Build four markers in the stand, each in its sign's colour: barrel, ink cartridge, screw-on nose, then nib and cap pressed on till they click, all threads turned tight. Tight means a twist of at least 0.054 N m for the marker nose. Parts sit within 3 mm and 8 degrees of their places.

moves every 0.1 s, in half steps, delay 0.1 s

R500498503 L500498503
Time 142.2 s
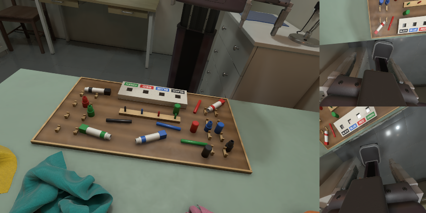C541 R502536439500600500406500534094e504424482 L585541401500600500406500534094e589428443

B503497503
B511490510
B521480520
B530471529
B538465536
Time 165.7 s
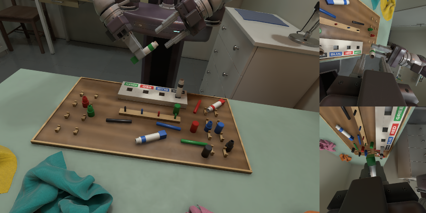C541 R493566382568571480501527596020e457465428 L506553386427567483432427507043e553455432

hold
hold
hold
L490510500
L478520497498498501500
L472524497
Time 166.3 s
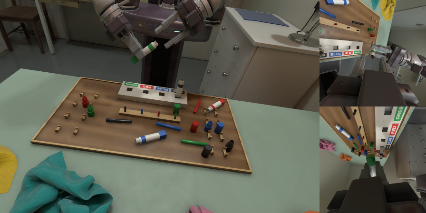C541 R493566382568571480501527596020e457465428 L505554386427567483432427507043e553456431

L472526497
L478520497
L484512500
L491506502
hold
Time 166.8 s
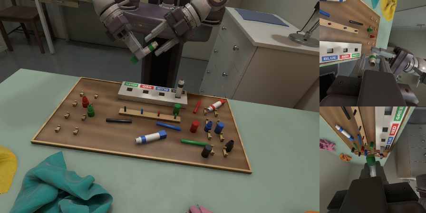C541 R493566382568571480501527596020e457465428 L499560385427566483432427506043e548460426

hold
L501498502500500500460
L501498502500500500460
L501498502499500498469
hold
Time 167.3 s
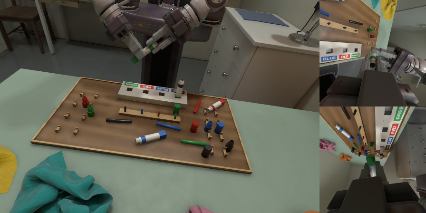C541 R493566382568571480501527596020e457465428 L498560385427566483432427506020e548460426

hold
hold
R501500502500500500523
hold
hold
R500498503
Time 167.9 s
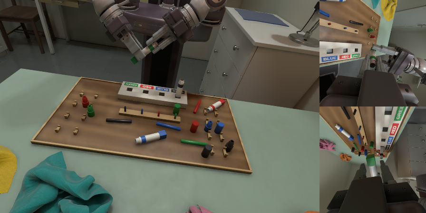C541 R493567382568570480501527596043e457465428 L498560385428567482431428507020e548460426

R492490506
R477474510
R462468504502502506500
R450476491506502511500
R440500469511504524482 L495508504503502495500
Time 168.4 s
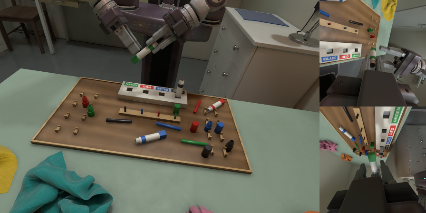C541 R487562383566572480501526597043e456462432 L498560385428567482431428507020e548460426

R430530440521510542500 L483524508511502481500
R425548421524514557500 L471542512516502465500
R424554412523514561500 L464554516519502452500
R434548419519514556500 L464556518518500448500
R448538437513512546500 L467550516513498452500
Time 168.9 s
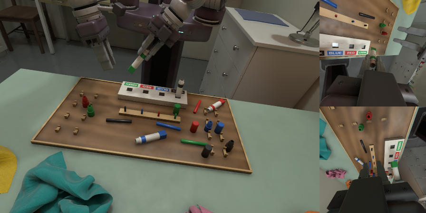C541 R467572365528596493503507600025e456467421 L492571387450587494413450500020e539461424

R460528452510510535500 L470544516509496457500
R470520465507508528500 L471544515508496455500
R480514475504506522500 L473546514506496452500
R489508486 L479536509502496460500
L488522504500496474500
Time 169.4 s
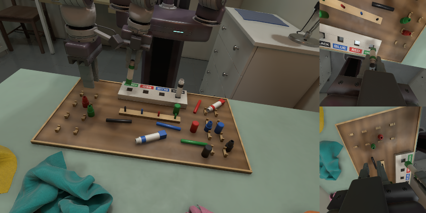C541 R458578354501600500510500600025e460478409 L482584391491600501400491496020e519469421

R501498502500500503500 L498508504500496487500
L502502503
hold
hold
hold
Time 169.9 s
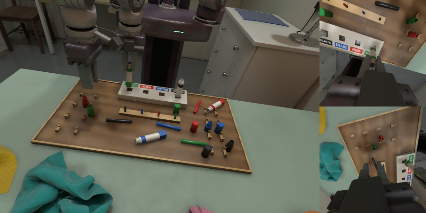C541 R458579353500600500510500600025e461479409 L481586391500600500400500494020e513473421

hold
hold
hold
hold
R504498502 L504498502
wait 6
L503510500499502498500
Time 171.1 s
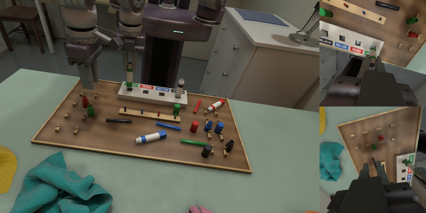C541 R458579353500600500510500600025e461479409 L482586391500600501400500494020e513473421

L502522499498504497500
L502524499
L500518500
L501510502
hold
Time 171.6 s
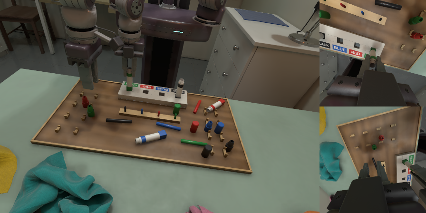C541 R458579353500600500510500600025e461479409 L482591390501600500400501495020e511477420

hold
hold
L501506502
L501514502
L501514502
L501510502
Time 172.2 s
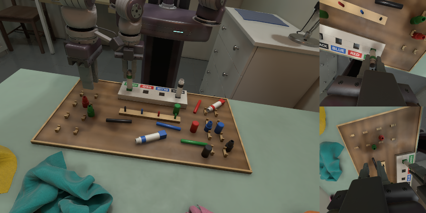C541 R458579353500600500510500600025e461479409 L482593390501600500400501495020e510478419

hold
hold
hold
L503498500498500501514
hold
hold
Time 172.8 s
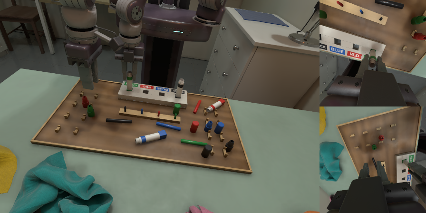C541 R458579353500600500510500600025e461479409 L482595390501600499400501495033e510479418

hold
L502486503500498500512
L502466503500494500500
L504438502500490500500
L511410501500484500500
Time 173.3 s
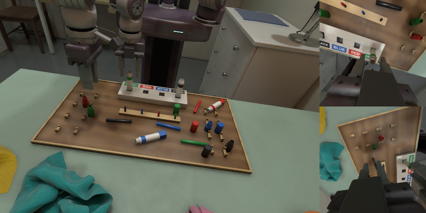C541 R458579353500600500510500600025e461479409 L482590390501600499400501492046e511476420

L523396500500480500500
L539394498502480499500
R510506503500498500500 L558402493502480499500
R523522500500494500500 L578416489500480500500
R542544498498490501500 L594436487500480500500
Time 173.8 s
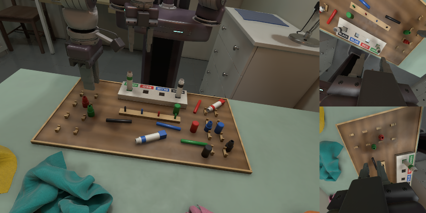C541 R460580354500600501509499600025e461479409 L492563389500600499403500474046e525461428

R559564497497488500500 L606456486502480499500
R563572496499486498500 L613478485502480499500
R559566497500486500500 L613502485502480499500
R546550500500488500500 L601522487502480499500
R528532501499492498500 L584534490500484497500
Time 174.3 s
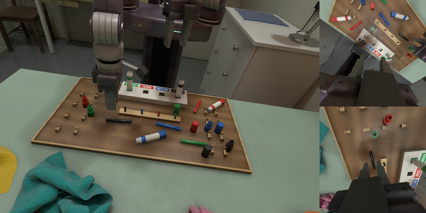C541 R474597352499600501497499600025e469490402 L520557385499600500410499457046e542453433

R514516502 L556536494500488497500
R506506501 L529530498499492498500
R501500502 L511520501499496498500
L504506502499498498500
hold
